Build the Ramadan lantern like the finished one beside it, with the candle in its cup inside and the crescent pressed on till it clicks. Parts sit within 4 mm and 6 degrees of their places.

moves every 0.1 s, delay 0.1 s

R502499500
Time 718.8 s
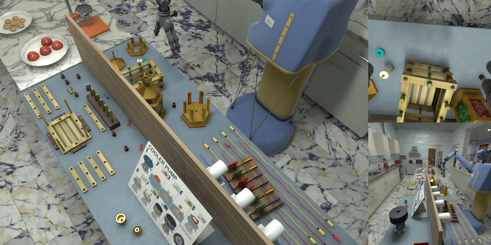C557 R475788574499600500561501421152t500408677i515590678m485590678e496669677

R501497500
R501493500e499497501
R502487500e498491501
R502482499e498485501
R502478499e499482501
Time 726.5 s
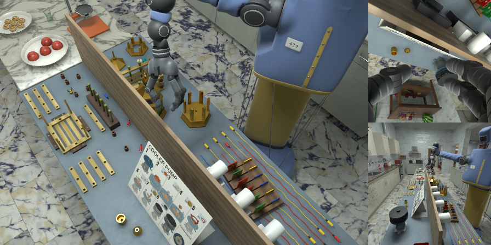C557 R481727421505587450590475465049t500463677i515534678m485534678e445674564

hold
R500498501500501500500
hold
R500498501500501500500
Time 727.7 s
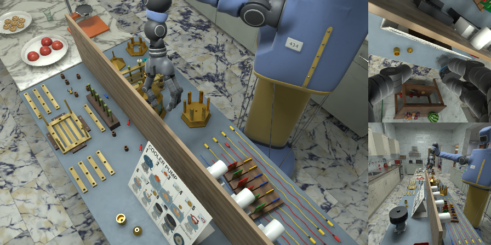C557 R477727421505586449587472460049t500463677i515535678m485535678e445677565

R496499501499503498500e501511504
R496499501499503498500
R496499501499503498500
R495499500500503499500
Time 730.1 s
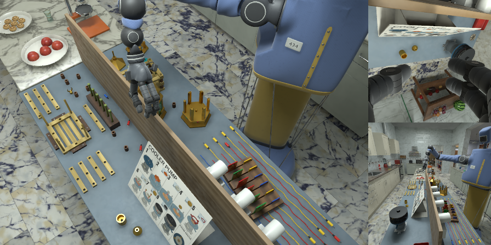C557 R460731417510581443562450440049t500463677i515535678m485535678e445692569

R498500492499503497500e491558477
R498501491499503497500
R499501487500503496500e493536480
R500502485500503496500e495517484
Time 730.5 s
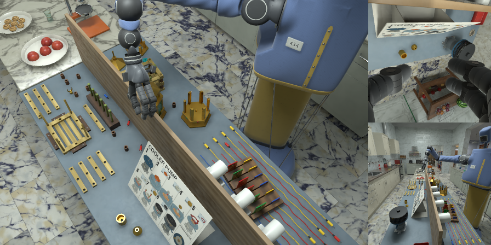C557 R459732416511580441557447438050t500463677i515535678m485535678e444699567

R500500485500503496500e496508487
R500500485500503495500e497504490
R499500487500503496500e497500491
R500500490500503497500e498499494
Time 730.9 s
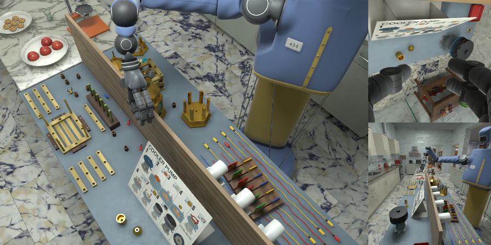C557 R458733410514579441551443436050t500463677i515535678m485535678e442706560

R500500491500503497500e499500496
R501499491500502498500e498500493
R501499490500502498500e498500492
R502498489500502498500e498500492
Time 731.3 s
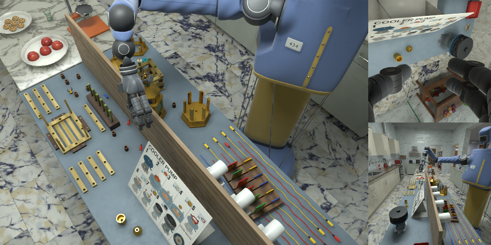C557 R457733405515579440546441434050t500463677i515535678m485535678e441707554

R502498489501502497500e498499491
R502498490501502498500e498498491
R502497490500502498500e499499494
R502497490500502498500e498499491
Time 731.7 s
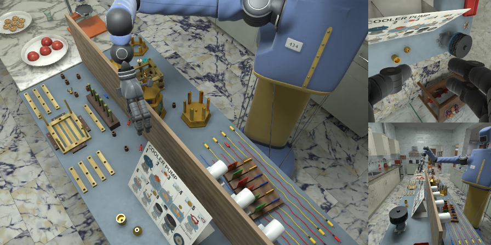C557 R457733400516579441542440432050t500463677i515535678m485535678e440707549

R502497489e498498490
R502497489501502499500e499497492
R502496490e499498492
R502495490500501499500e498497490
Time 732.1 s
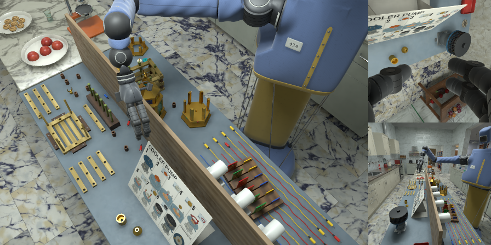C557 R457733395517579441539440430050t500463677i515535678m485535678e439706545

R502495490501502499500e499496492
R502495490501502499500e499494492
R502495490501501499500e499495491
R502495491501502499500e500496493
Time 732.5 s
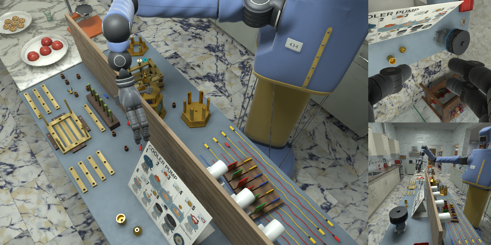C557 R457731390517580442536440429050t500463677i515535678m485535678e438704539

R502494491e499495492
R502494491500501500500e498494492
R502494492500502500500e499495494
R501493492501502500500e499493492
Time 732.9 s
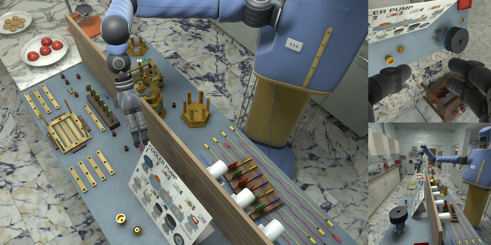C557 R457730386516580442534440427050t500463677i515535678m485535678e438702536

R501493493e499494492
R501494493501501500500e500494493
R501494493501502500500e499493494
R501492493e500493494
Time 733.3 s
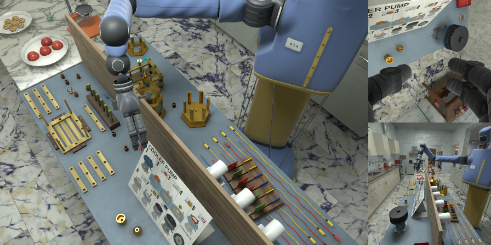C557 R456728383515581443532442425050t500463677i515535678m485535678e437698531

R501493494500502501500e501493495
R501493495e501493496
R501493495501501501500e499495495
R500493496501501500500e500494495
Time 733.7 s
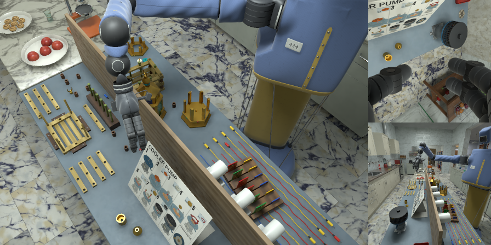C557 R456725380514581443531442424050t500463677i515535678m485535678e437695528

R500494495501502500500e500493496
R500494496e500495497
R501493497500501501500e501495495
R501493497500501501500e500496498
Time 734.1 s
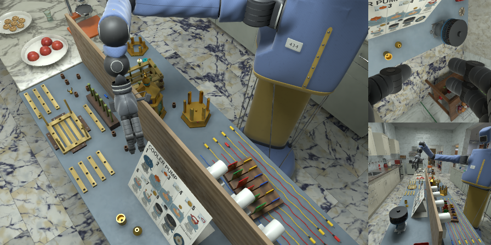C557 R455724378513582444529443423050t500463677i515535678m485535678e437692526

R500494497500501501500e501494496
R500495497501501501500e500495497
R501494498e500496498
R501495498500501501500e500497500
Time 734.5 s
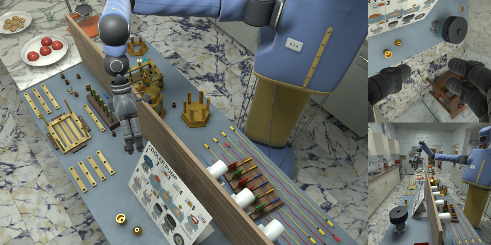C557 R454722377511583445529444422050t500463677i515535678m485535678e438689524

R500495499500502501500e500498500
R500495499e500498500
R501496499e500498500
R501496499e500499500
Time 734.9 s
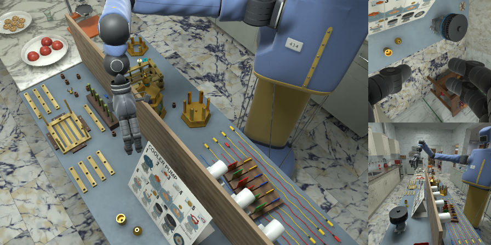C557 R454720376509583445528444422050t500463677i515535678m485535678e438687523

R501496500e501498498
R501497500501501500500e500499499
hold
R502497500
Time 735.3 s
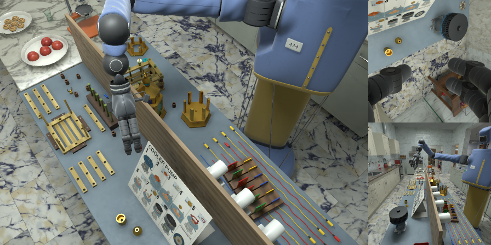C557 R453720375509583445527445421050t500463677i515535678m485535678e438686522

hold
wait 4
R503497501
R504496500
R504497500
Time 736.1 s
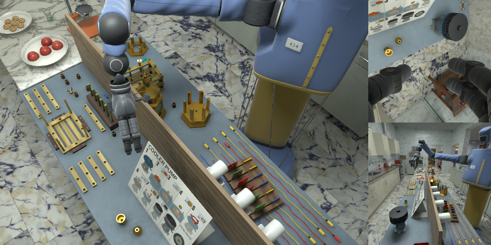C557 R454719375509583445527445421050t500463677i515535678m485535678e438686522

hold
hold
R501490500e501493500
R499487499e502485500
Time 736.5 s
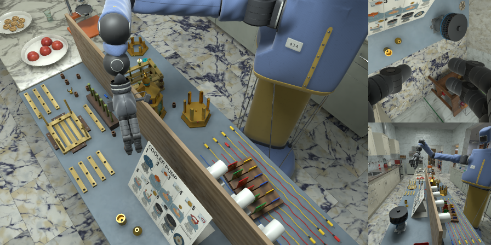C557 R454719375509583445527445421050t500463677i515535678m485535678e438685522

R495507495501499501500e501489501
R491534491503499501500e500500496
R487551488505499501500e499509491
R485558487505499501500e499514486
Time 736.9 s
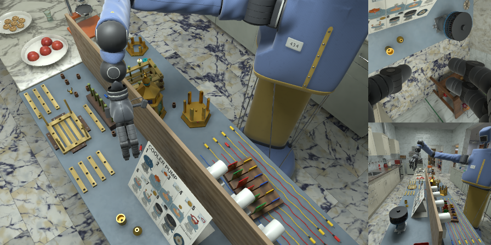C557 R450730371509586449529449419050t500463677i515535678m485535678e438682519

R486559487506499501500e500513480
R487559488507499501500e501512476
R487558488507498502500e501513475
R487558488507498502500e502514472
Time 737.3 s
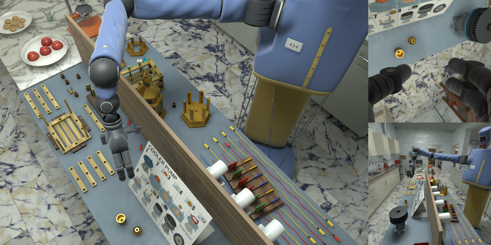C557 R443756365510590458531458415050t500463677i515535678m485535678e438687509

R487558488507499502500e504516467
R487559488507499502500e505517466
R487559487507498502500e506516464
R486559488507498502500e508517461
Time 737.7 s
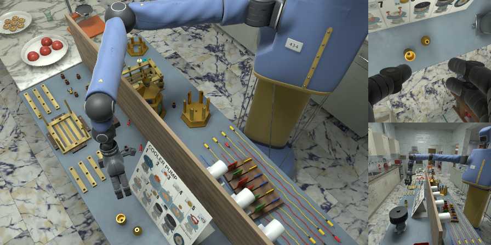C557 R437779361510594468534466412050t500463677i515535678m485535678e440692498

R486559488506499502500e509520461
R487558487505499502500e512523460
R487558488505499502500e514525458
R488557489504499502500e516526462
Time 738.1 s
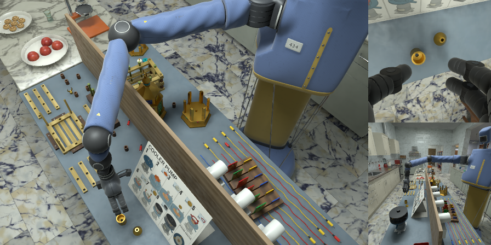C557 R430806355510597477536475410050t500463677i515535678m485535678e444699481

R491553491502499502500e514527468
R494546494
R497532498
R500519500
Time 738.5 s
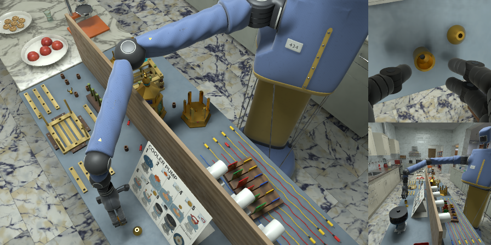C557 R425830351509598481538479410050t500463677i515535678m485535678e449711468

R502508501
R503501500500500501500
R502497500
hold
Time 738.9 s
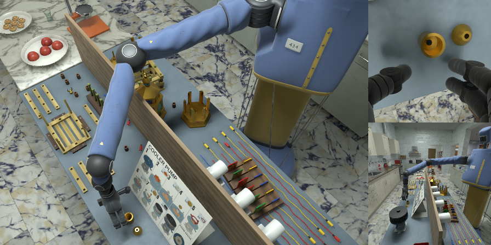C557 R426833351508598481538479410050t500463677i515535678m485535678e450713467

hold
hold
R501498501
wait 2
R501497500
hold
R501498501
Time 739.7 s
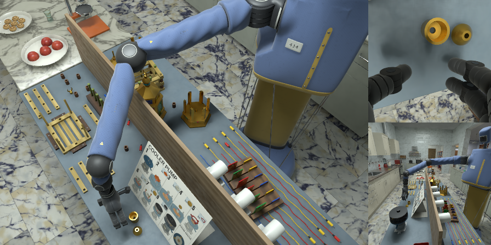C557 R425832351508598481538479410050t500463677i515535678m485535678e450713467

R502494501
R503487501500498500500
R506485501500492500500
R511490502500484500500
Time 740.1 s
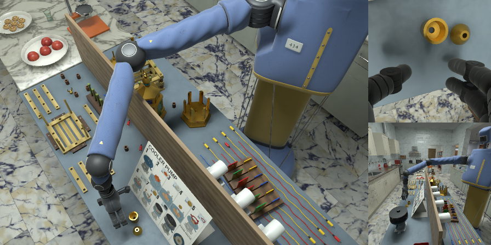C557 R426829351509598481540479411050t500463677i515535678m485535678e449711468

R515495503500478500500
R516496503500474500500e506493484
R517496502501473500500
R518496502501473500500
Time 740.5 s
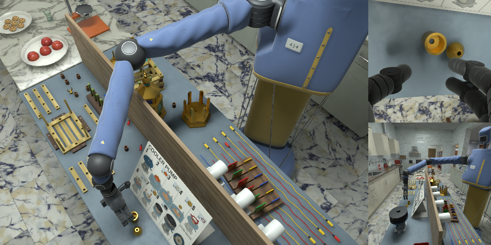C557 R432828352514598485568479430050t500463677i515535678m485535678e451707464

R517498502500475500500
R515501503500477500500
R512506503501482500500
R507511501
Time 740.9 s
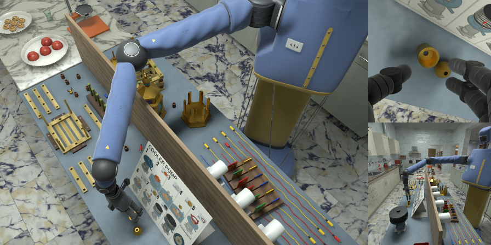C557 R439828353519598491589479459050t500463677i515535678m485535678e453705459

R503511501500498500500
hold
R501499501
hold
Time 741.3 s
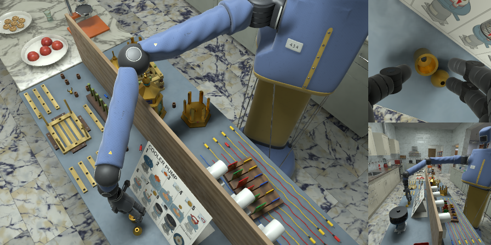C557 R439832353519598492590479463050t500463677i515535678m485535678e454707458

hold
R502504501
R502510501
R502515501
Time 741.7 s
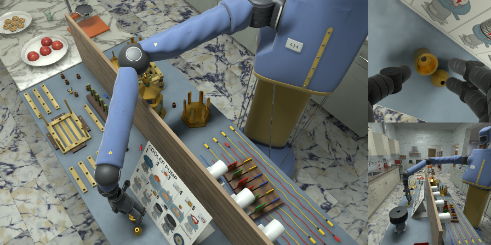C557 R439834353519598492590479463050t500463677i515535678m485535678e454708457

R502517501
R502516502
R501511502e505509491
R501504501
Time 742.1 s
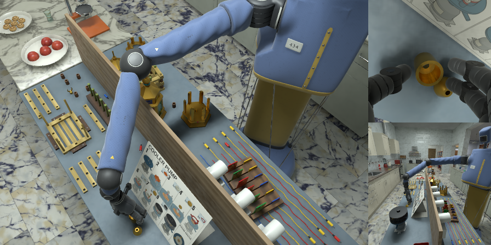C557 R440841353519598492590479463050t500463677i515535678m485535678e455712456

hold
hold
Rt500504500i500496500m500496500
Rt500505500i500495500m500495500
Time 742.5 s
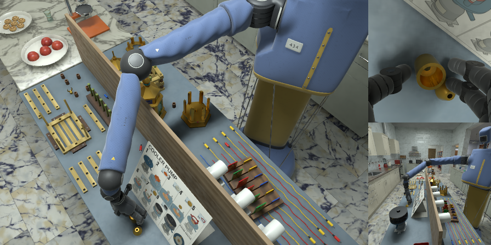C557 R440842353519598492590479463049t500463677i515535678m485535678e455712456

Rt500505500i500495500m500495500
Rt500505500i500495500m500495500
Rt500505500i500495500m500495500
Rt500505500i500495500m500495500
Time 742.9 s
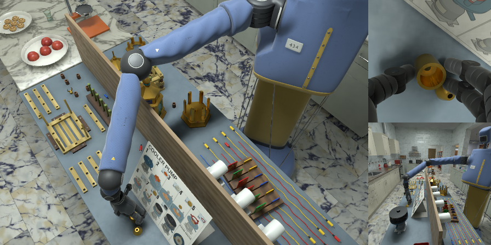C557 R440842353519598492590479463035t500470677i515528678m485528678e455712456

Rt500501500i500495500m500495500
Rt500501500i500499500m500499500
Rt500505499i500497499m500498499
Rt500509497i500495498m500495498
Rt500511497i500493498m500493498
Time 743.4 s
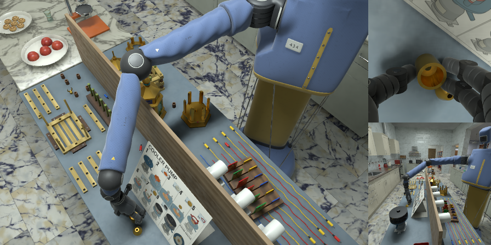C557 R440842353519598492590479463032t500472677i515527678m485526678e455712456

hold
Rt500510497i500492498m500493498
R501495501
R501491501
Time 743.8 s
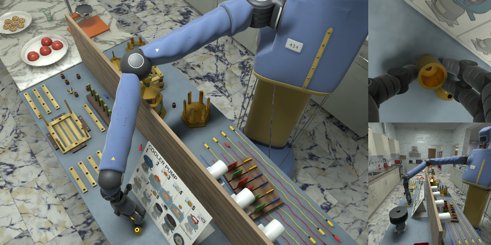C557 R440842353519598492590479463031t500473676i515526678m485525678e455712456

R502485501
R502482501
R502483501
R501488501
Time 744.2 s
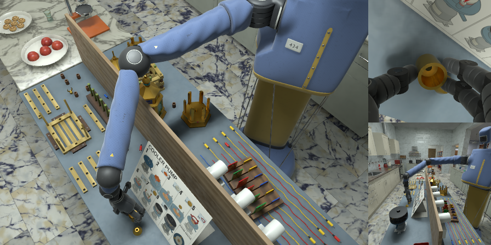C557 R439837353519598492590479463031t500473676i515526678m485525678e454709457

R501493500
hold
hold
hold
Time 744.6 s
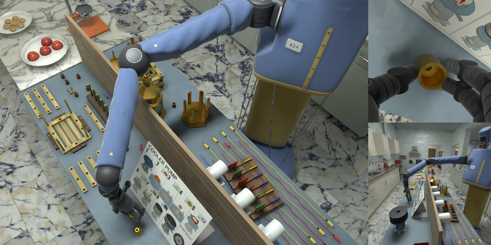C557 R439835353519598492590479463031t500473676i515526678m485525678e454708458

R502490501
R502480501
R501467500
R501457501e499480500
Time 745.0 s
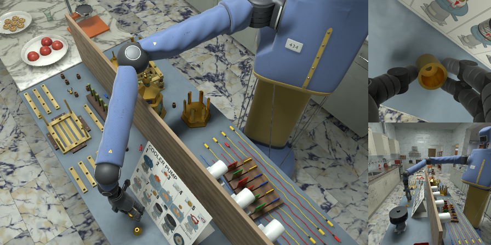C557 R440828353519598492590479463031t500473676i515526678m485525678e453704460

R501446501e499475502
R502440500e501472500
R502438500e501472500
R501438500e503472498
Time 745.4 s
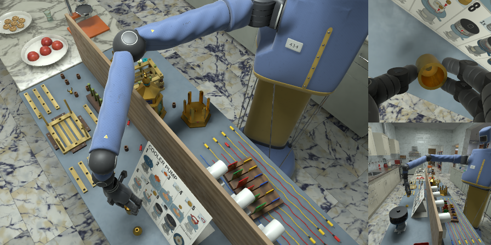C557 R440807353519598491591479463031t500473676i515526678m485525678e451694463

R501437500
R502438500
R502437500
R502437500
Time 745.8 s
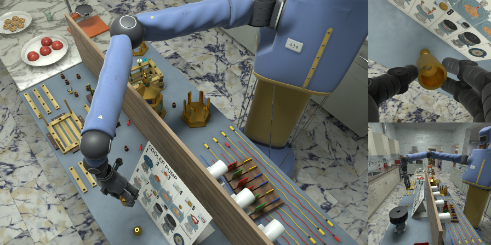C557 R439780353519598491590479463031t500473676i515526678m485525678e451681465

R501438500e510471491
R501439500e513466489
R502445500e516461489
R502453501e518459490
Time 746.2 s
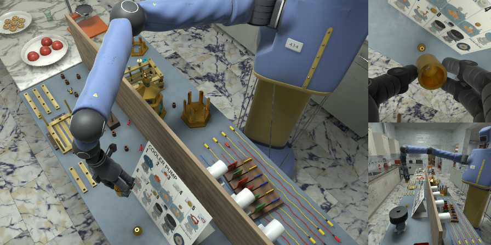C557 R439752353519598491590479463031t500473676i515526678m485525678e455663465

R502465501e516467490
R502477501e513478491
R501490501e508490492
hold
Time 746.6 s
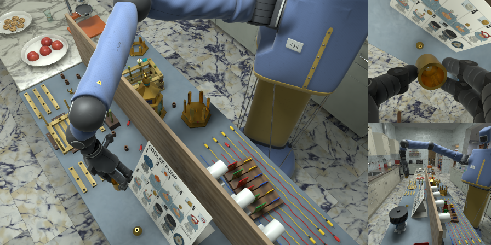C557 R440742353519598492590479463031t500473676i515526678m485525678e460651465

hold
hold
R503497501
hold
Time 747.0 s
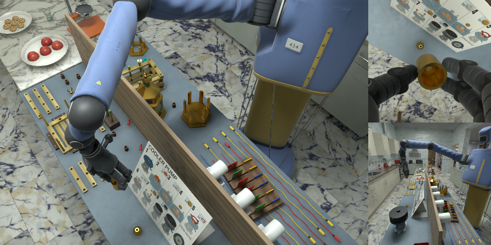C557 R439742353519598492590479463031t500473676i515526678m485525678e460651464

R503497501
R503498501
hold
hold
hold
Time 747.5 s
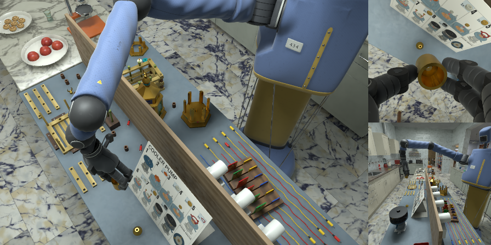C557 R440742353519598492590479463031t500473676i515526678m485525678e460651465

B499501497
B497504489
B494509476
B490513463
